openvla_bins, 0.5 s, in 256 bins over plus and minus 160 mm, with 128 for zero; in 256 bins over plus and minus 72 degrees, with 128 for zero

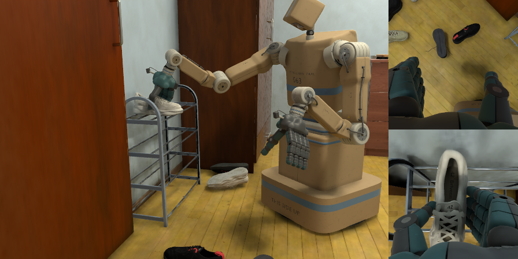R -209 -138 1843, -39 86 33, 30 -22 93, 67, tips 0 -53 180, 43 41 183, 14 41 183, -14 41 183, -43 41 183. L 358 108 1426, -35 94 0, -49 -18 85, 156, tips 0 97 180, 43 -93 183, 14 -93 183, -14 -93 183, -43 -93 183. Camera 894, -2 -98 -22

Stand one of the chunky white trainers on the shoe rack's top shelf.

129 129 129 128 128 128 86 128 128 128 128 128 128 128 128 128 128 128 128 128 128 128 128 128 128 128 128 128 255 128 128 128 128 128 128 128 128 128 128 128 128 128 128 128
